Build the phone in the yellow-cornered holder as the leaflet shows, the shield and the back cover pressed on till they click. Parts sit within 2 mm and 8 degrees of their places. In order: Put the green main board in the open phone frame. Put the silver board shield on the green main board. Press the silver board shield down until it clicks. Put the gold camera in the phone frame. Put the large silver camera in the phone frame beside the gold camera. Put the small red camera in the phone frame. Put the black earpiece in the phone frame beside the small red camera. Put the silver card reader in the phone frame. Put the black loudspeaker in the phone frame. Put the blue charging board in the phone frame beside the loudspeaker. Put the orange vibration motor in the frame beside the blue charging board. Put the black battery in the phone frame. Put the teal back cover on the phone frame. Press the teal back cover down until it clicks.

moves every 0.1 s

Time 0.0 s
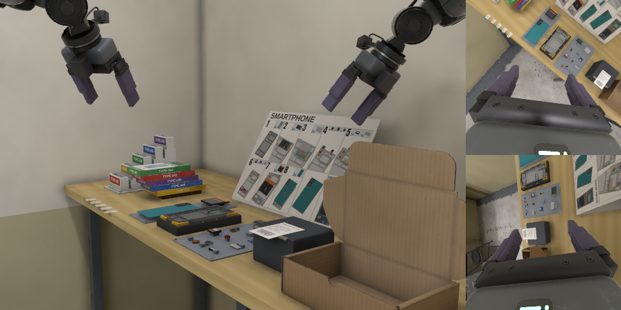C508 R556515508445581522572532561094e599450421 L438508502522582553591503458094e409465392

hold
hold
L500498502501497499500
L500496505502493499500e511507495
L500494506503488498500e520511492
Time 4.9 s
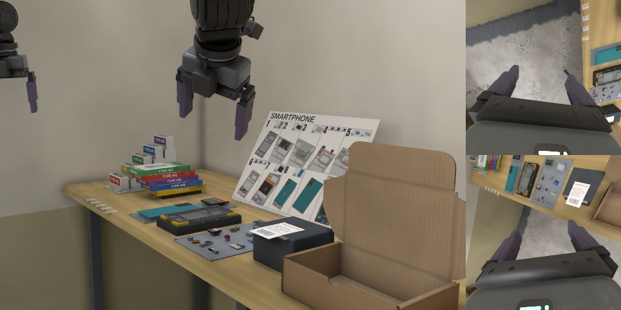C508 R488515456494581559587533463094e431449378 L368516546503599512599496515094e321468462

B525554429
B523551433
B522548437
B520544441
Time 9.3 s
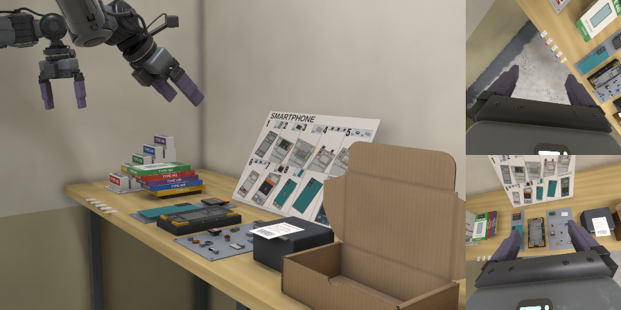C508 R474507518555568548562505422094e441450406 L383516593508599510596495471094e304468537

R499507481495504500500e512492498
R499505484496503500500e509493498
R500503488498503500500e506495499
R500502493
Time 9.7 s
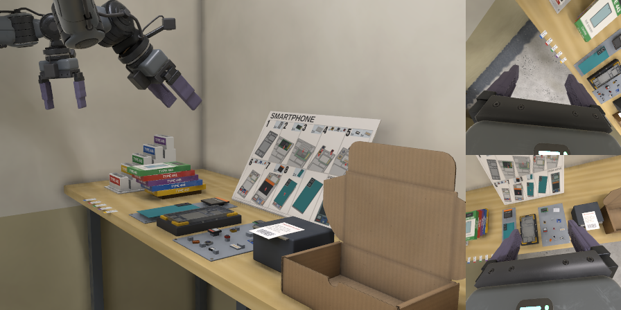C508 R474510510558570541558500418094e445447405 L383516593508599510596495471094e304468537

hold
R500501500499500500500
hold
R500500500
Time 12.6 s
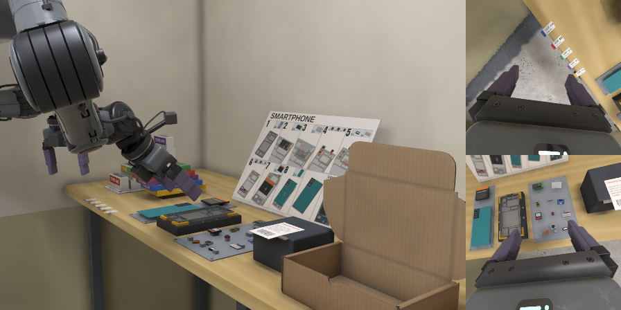C508 R473556510558571541558500418094e445493405 L383563593508599510596495471094e305515537

R500500500 L500501500
hold
hold
hold
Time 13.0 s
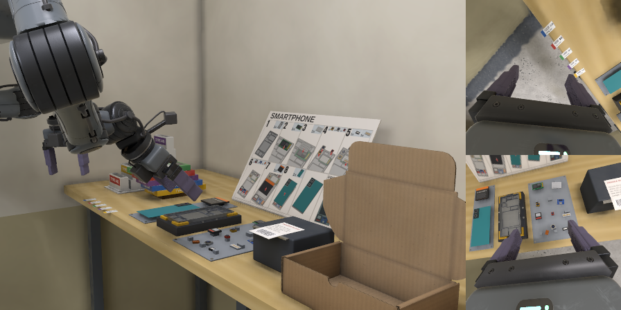C508 R474556510558571541558500418094e445493405 L383563593508599510596495471094e304515537

R512504509500500500465
R525507518
R534507525501500499500
R537508527501500499500
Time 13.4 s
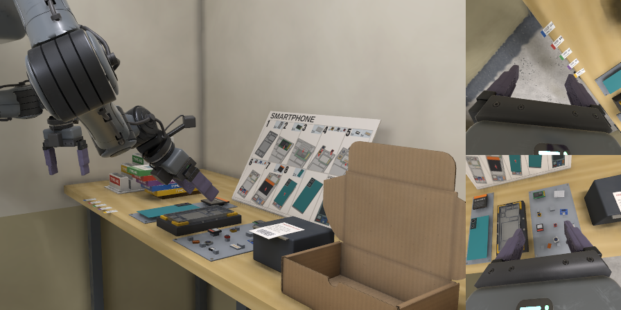C508 R483559517559570541558500418080e448496410 L383563593508599510596495471094e304515537

R538510528501500499500
R539510528501500499500
R539509529
R538509528501500499500
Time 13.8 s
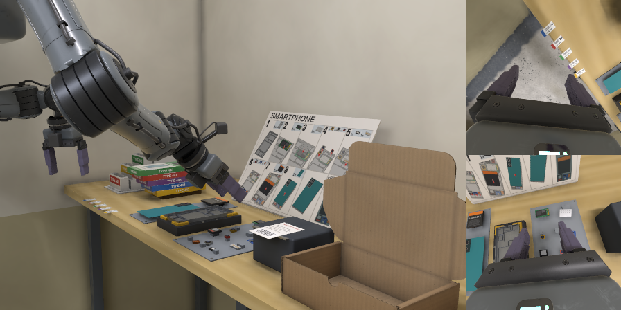C508 R500563530560569542557500418059e452502421 L383563593508599510596495471094e304515537

R538509528e505514532
R537510527501500499500e505513534
R531517523
R524524517
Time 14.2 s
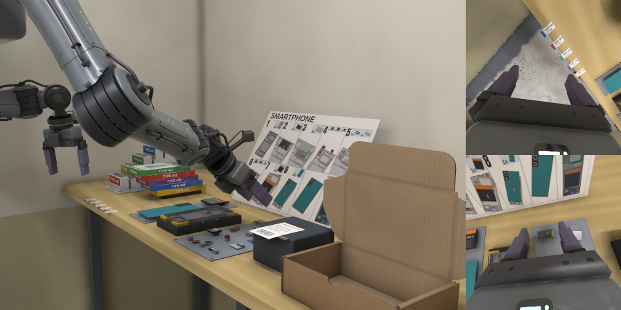C508 R516568542561567542557500418059e454507436 L383563593508599510596495471094e304514537

R512527509
R503523503
R499514499
hold
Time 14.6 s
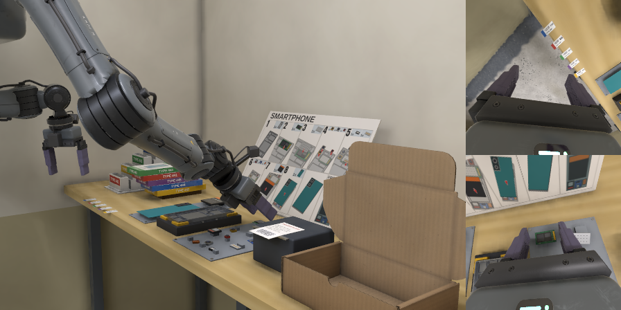C508 R519578544561567542557500418059e454509442 L383563593508599510596495471094e304515537

hold
hold
R500504500
R500508501
R500508501501499499500
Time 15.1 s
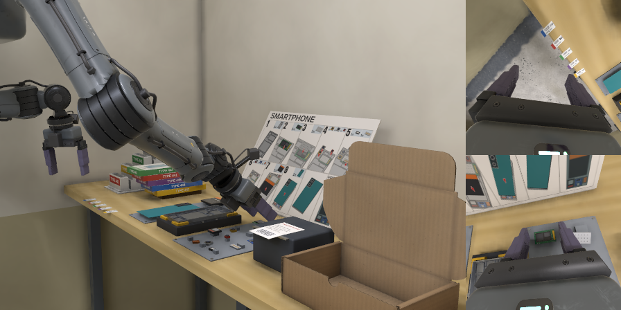C508 R519580544561567542557500418059e454509443 L383563593508599510596495471094e304515537

R501507501
hold
R500501500
hold
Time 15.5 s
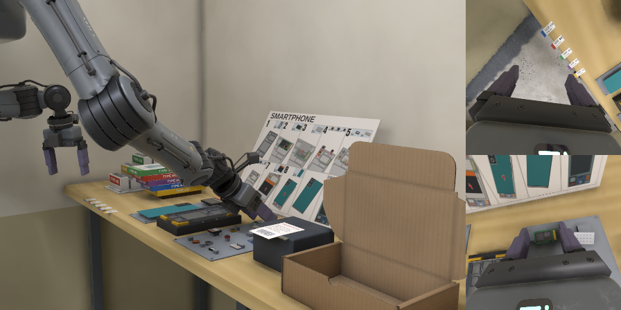C508 R519581545561566543558500418059e454510444 L383563593508599510596495471094e304515537

hold
hold
R500500500500500500485
hold
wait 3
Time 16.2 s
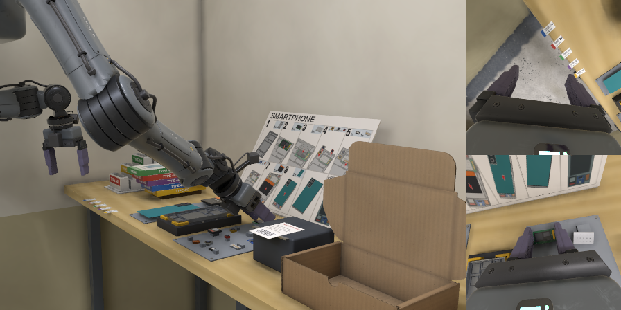C508 R519581544561566543558500418044e454510444 L383563593508599510596495471094e304515537

R500501500
hold
hold
hold
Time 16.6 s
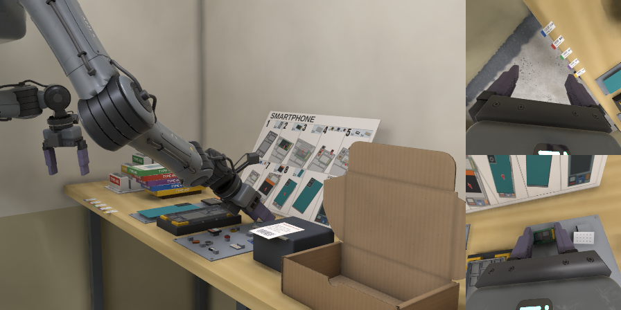C508 R519582544561566543558500418044e454510444 L383563593508599510596495471094e304515537

R500500500500500500510
hold
hold
hold
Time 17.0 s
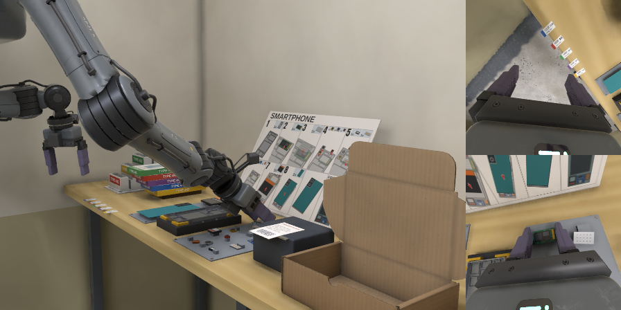C508 R519582544561566543558500418054e454510444 L383563593508599510596495471094e304515537

hold
hold
hold
hold
R500492500
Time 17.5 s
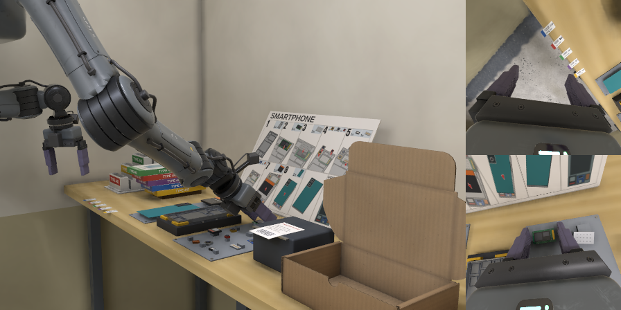C508 R519582544561566543558500418054e454510444 L383563593508599510596495471094e304515537

R500486500
R501490500
hold
hold
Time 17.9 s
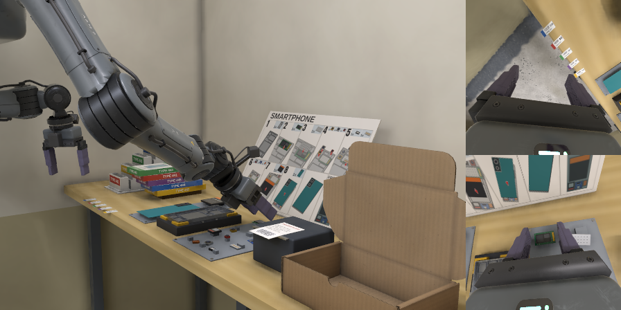C508 R519578545561566543558500418054e454509442 L383563593508599510596495471094e304515537

hold
R499491501500500500505
R499485501
R500497500
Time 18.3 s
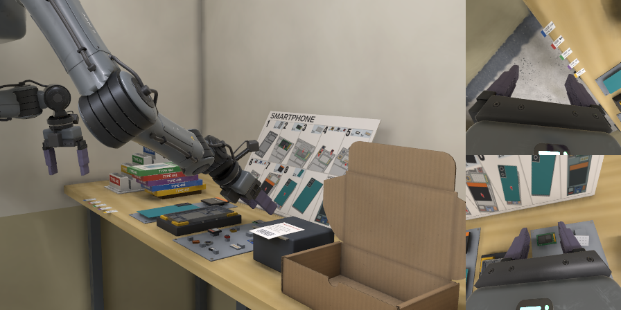C508 R519574545561566544558500418059e455508441 L383563593508599510596495471094e304515537

R500512500
R499511501
R499503501500499500500
R500500500
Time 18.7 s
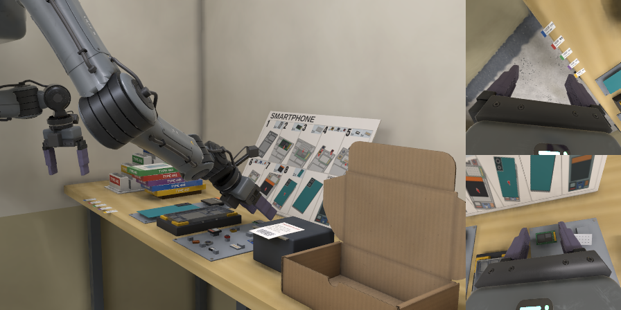C508 R518578545561566544559500419059e455509442 L383563593508599510596495471094e304515537

hold
hold
hold
hold
R500504500
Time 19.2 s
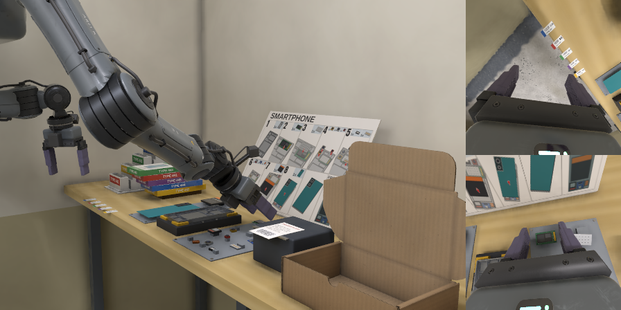C508 R518578545560566544559500419059e455509442 L383563593508599510596495471094e304515537

R500508500
R500509500
R500507500500501500500
R500504500
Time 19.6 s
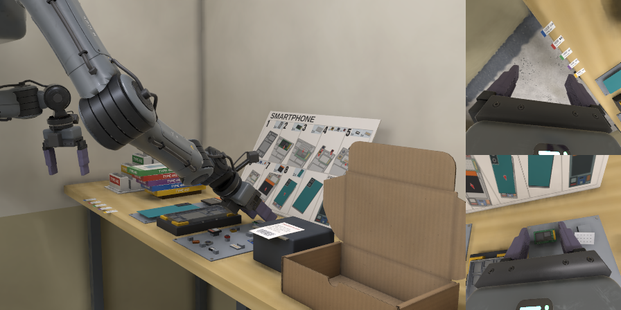C508 R519581545560567544558500419059e454509444 L383563593508599510596495471094e304515537

hold
hold
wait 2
R500500500500500500485
hold
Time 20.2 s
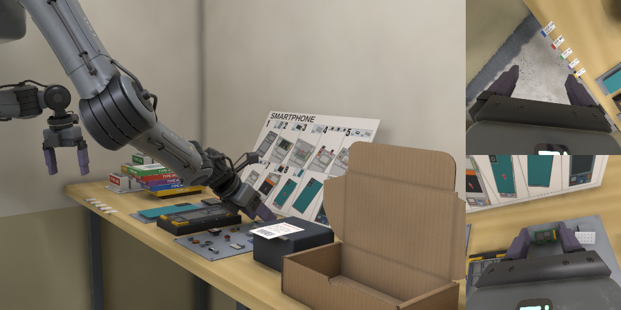C508 R518582545561567543558500418059e454510444 L383563593508599510596495471094e304515537

hold
hold
hold
hold
R497484501e499499493
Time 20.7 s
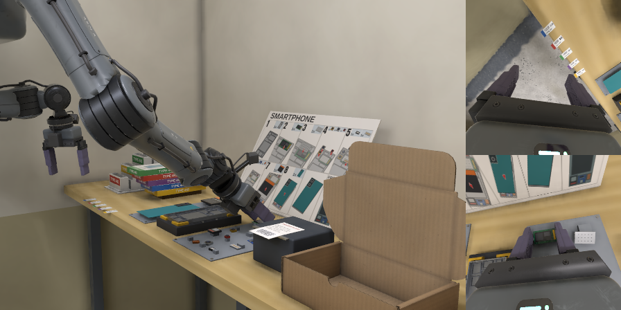C508 R518582545561567543558500418045e454510444 L383563593508599510596495471094e304515537

R491470504e500498489
R475476511e496501494
R470491513
R481499508
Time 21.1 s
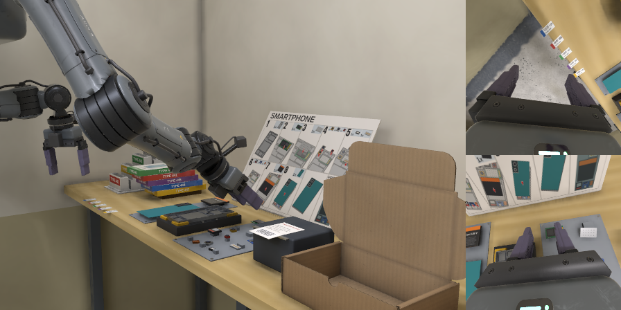C508 R510573548561567543558500418044e452510441 L383563593508599510596495471094e304515537

hold
hold
R495494493499500501540
R489488486499500502540
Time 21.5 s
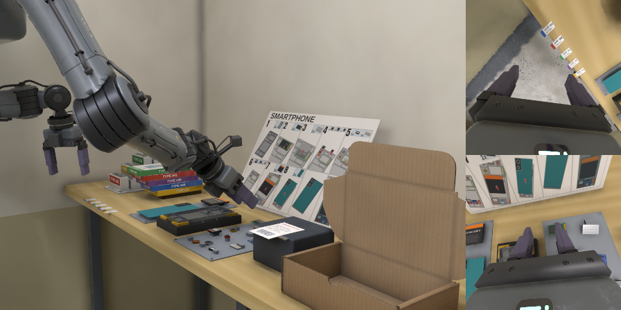C508 R508571548560567543558500418044e452510440 L383563593508599510596495471094e304515537

R488485481498500502540
R488485481498500502540
R490487485499500502540
R492492489499500502540
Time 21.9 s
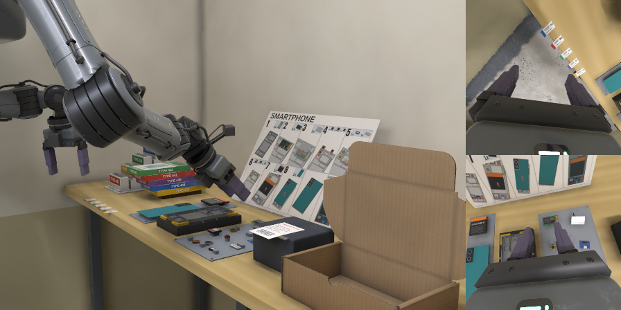C508 R503565540558570541558500418044e452507431 L383563593508599510596495471094e304515537

R496496494499501501540
R499499498500501500540
R500499501500500500530
hold
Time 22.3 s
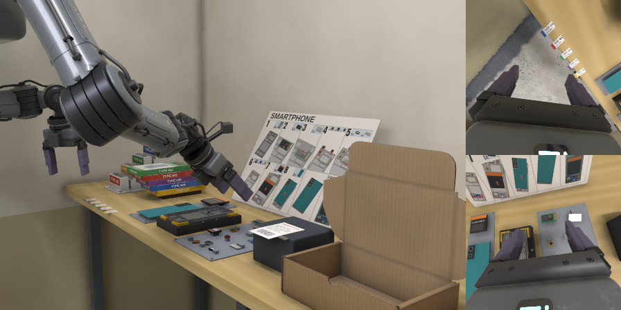C508 R502564538558571540557500418084e452506429 L383563593508599510596495471094e304515537

hold
hold
hold
hold
R515506505501500499464
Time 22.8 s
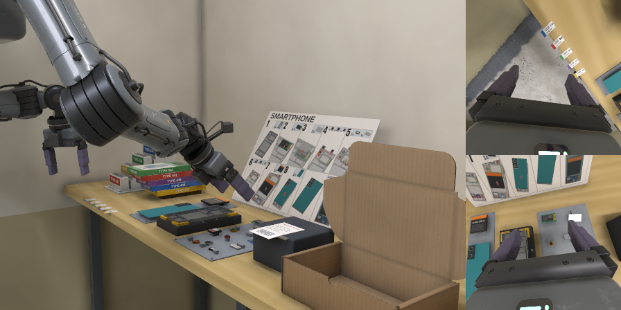C508 R502564538558571540557500418094e452506429 L383563593508599510596495471094e304515537

R531511511502500498500
R539516514502501497500
R537521512502501497500e504507526
R522525507501500498500
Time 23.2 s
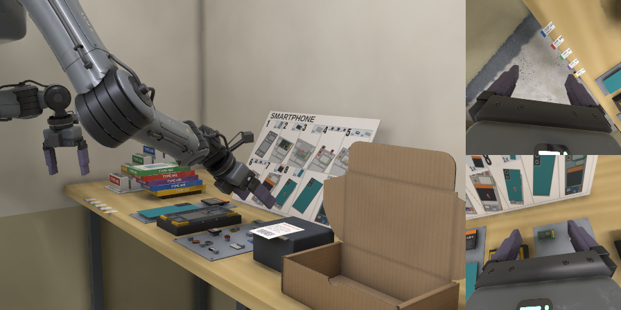C508 R515569543561568542557500418093e454508439 L383563593508599510596495471094e304515537

R508524502
R501515499
hold
hold
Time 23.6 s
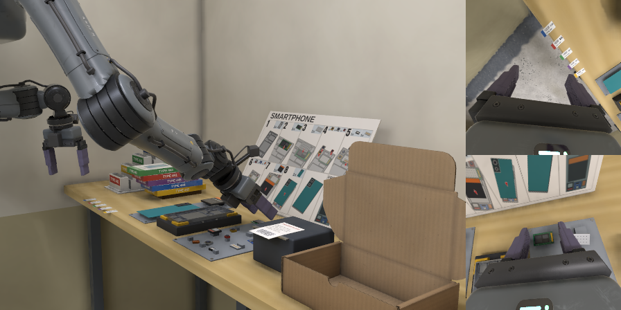C508 R519577544561567542557500418058e454509442 L383563593508599510596495471094e304515537

hold
R500504500
R500508500
R500509501
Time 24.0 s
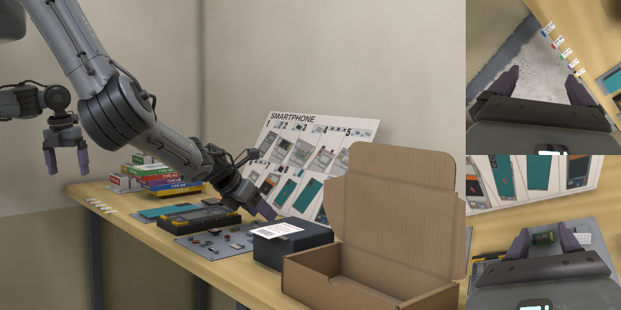C508 R519580544561567542557500418058e454510443 L383563593508599510596495471094e304515537

R500507500500499500500
R500504500
hold
hold
R500500500500500500486
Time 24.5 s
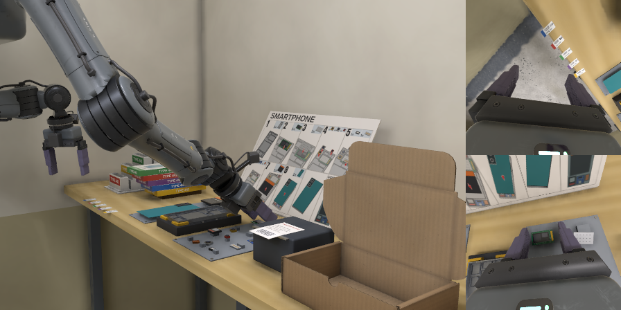C508 R519581545561567543558500418058e454510444 L383563593508599510596495471094e304515537

hold
hold
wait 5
R500500500500500500510
hold
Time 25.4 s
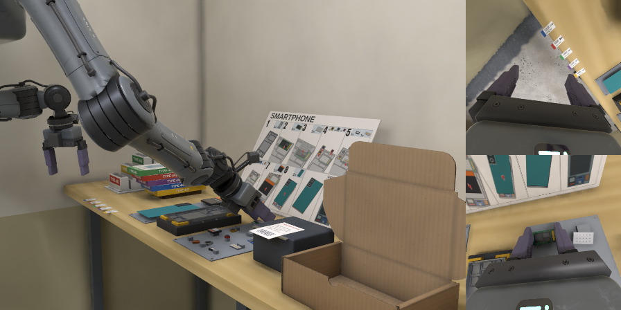C508 R519581544561567543558500418044e453510444 L383563593508599510596495471094e304515537

hold
hold
hold
hold
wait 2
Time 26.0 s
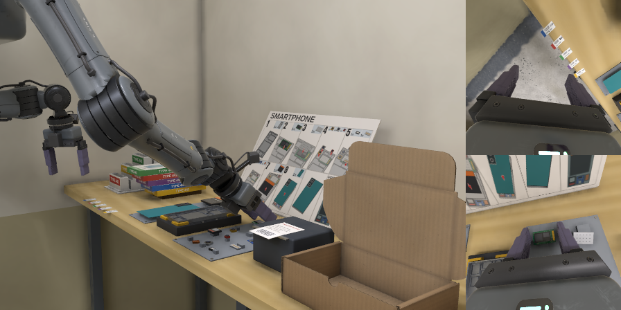C508 R519581544561567543558500418054e453510444 L383563593508599510596495471094e304515537

R500492500
R500485500
R501489500
R500497500
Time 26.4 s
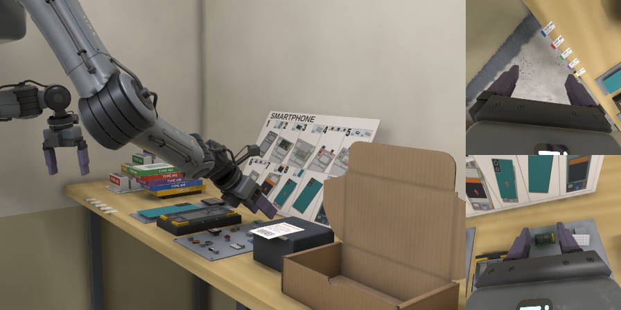C508 R519577544561567543558500418054e454509442 L383563593508599510596495471094e304515537

hold
R500500500
R500499500500500500505
R500492500
R499488500
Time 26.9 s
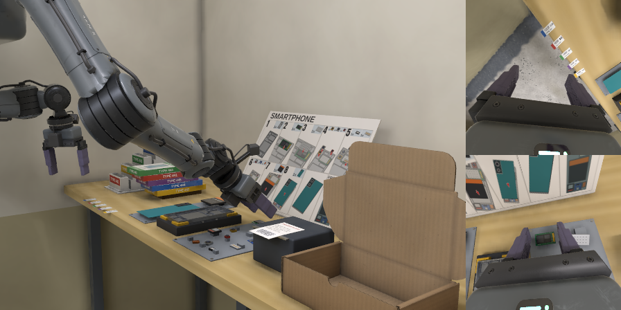C508 R519576545561567543558500418054e455509441 L383563593508599510596495471094e304515537

R500499500
R500512500
R499510501
hold
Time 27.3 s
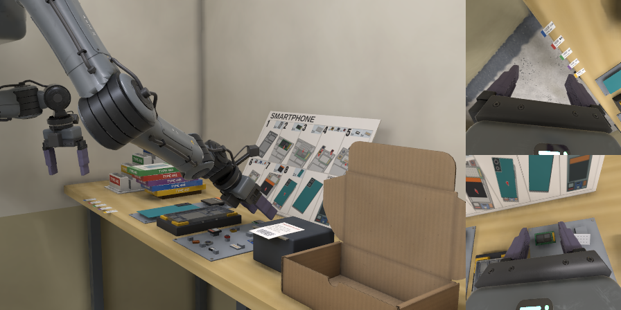C508 R519578545561567543558500418059e454509442 L383563593508599510596495471094e304515537

R501500500
hold
hold
hold
hold
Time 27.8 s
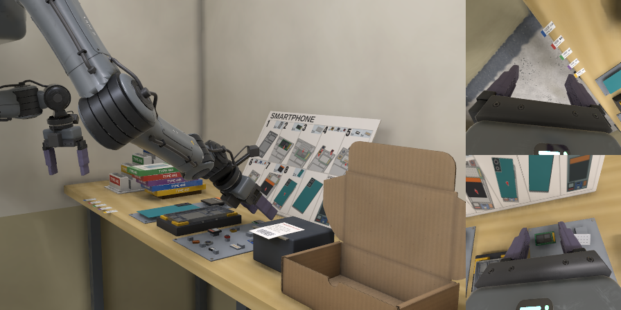C508 R519578545561567543558500418059e454509442 L383563593508599510596495471094e304515537

R500504500
R500508500
R499509500
R499508500
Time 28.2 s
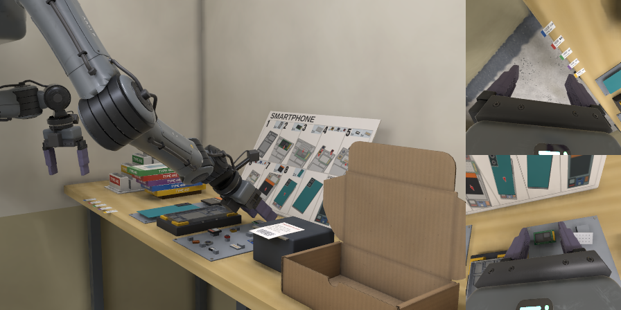C508 R519580545561567543558500418059e454510443 L383563593508599510596495471094e304515537

hold
hold
R501500500
hold
R500500500500500500485
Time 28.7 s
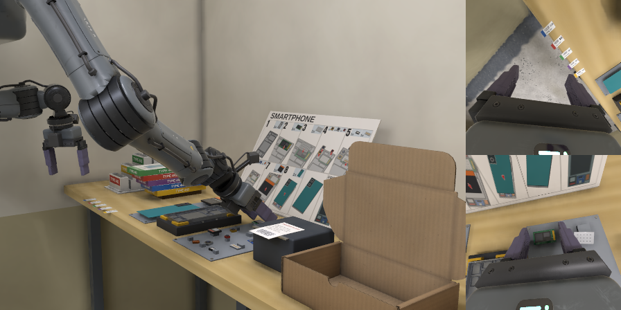C508 R519581545561567543558500418059e454510444 L383563593508599510596495471094e304515537

hold
hold
hold
hold
hold
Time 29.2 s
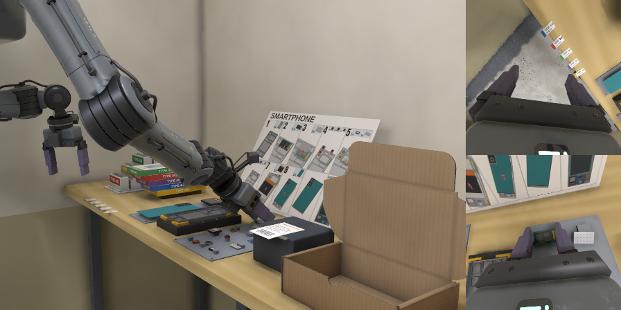C508 R519581545561567543558500418044e454510444 L383563593508599510596495471094e304515537

hold
hold
R500500500500500500515
hold
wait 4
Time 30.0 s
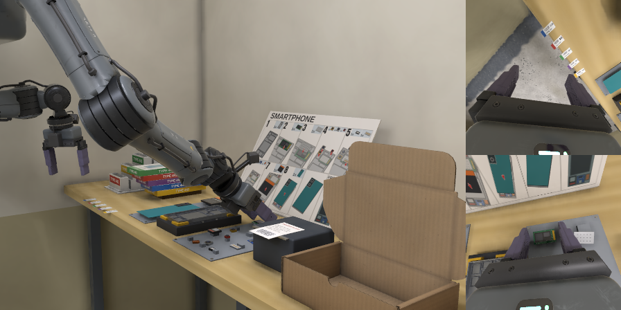C508 R519581545561567543558500418059e454510444 L383563593508599510596495471094e304515537

hold
hold
R500501500
R500502500
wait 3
R500500500500500500485
hold
hold
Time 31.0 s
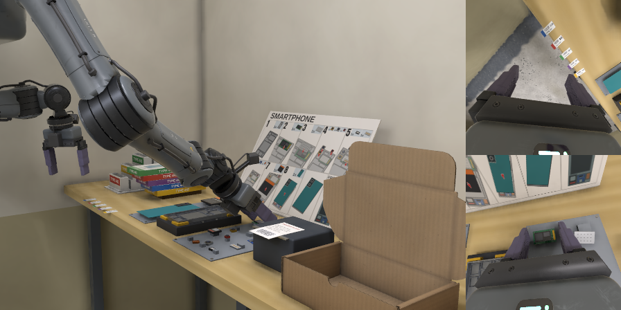C508 R519582545561567543558500418059e454510444 L383563593508599510596495471094e304515537

hold
hold
hold
hold
hold
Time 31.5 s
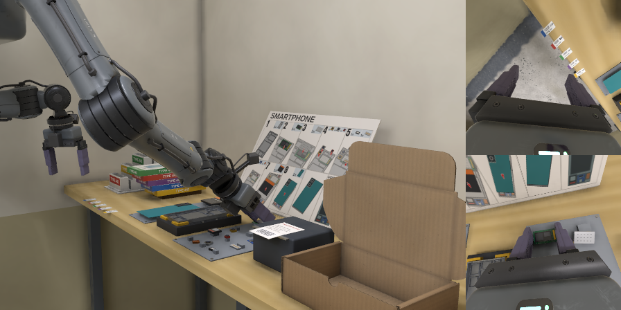C508 R519582545561567543558500418046e454510444 L383563593508599510596495471094e304515537

R497484502e498500494
R491470504
R475476511
R458490518
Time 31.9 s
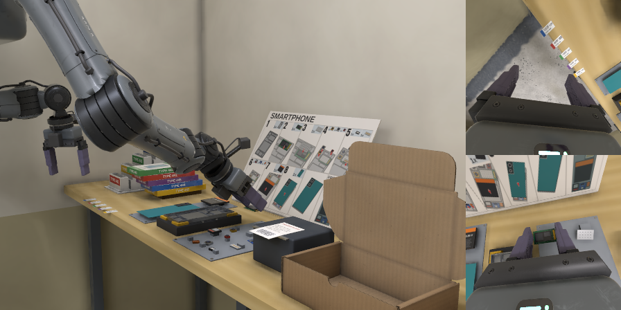C508 R511573548561567543558500418046e453510441 L384563593508599510596495471094e304515537

R450498523
R454501522
R467505516
R478508510
